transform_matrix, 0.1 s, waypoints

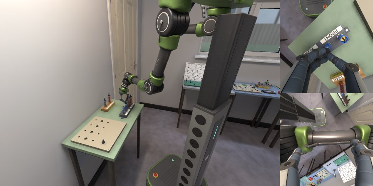R 251 -232 1641, 0 0 -100, 100 0 0, 126, tips 0 -75 146, 12 74 147, -12 74 147. L 535 210 942, -2 -12 -99, 15 98 -12, 0, tips 0 9 145, 12 -10 148, -12 -3 145. Base. Camera -365 775 1537, 70 -57 -43, -63 -78 2
right matrix: 0.000 1.000 -0.003 0.251 1.000 0.000 0.000 -0.232 0.000 -0.003 -1.000 1.641; gripper: 0.126; thumb: 0.000 -0.075 0.146; index: 0.012 0.074 0.147; middle: -0.012 0.074 0.147
left matrix: -0.988 0.153 -0.017 0.535 0.154 0.981 -0.115 0.210 -0.001 -0.116 -0.993 0.942; gripper: 0.000; thumb: 0.000 0.009 0.145; index: 0.012 -0.010 0.148; middle: -0.012 -0.003 0.145
base: 0.000 0.000 0.000

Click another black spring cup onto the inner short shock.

right matrix: 0.001 1.000 -0.001 0.250 1.000 -0.001 0.000 -0.232 0.000 -0.001 -1.000 1.642
left matrix: -0.986 0.165 -0.020 0.534 0.166 0.979 -0.115 0.209 0.000 -0.117 -0.993 0.941; thumb: 0.000 0.006 0.144; index: 0.012 -0.003 0.145; middle: -0.012 -0.002 0.145
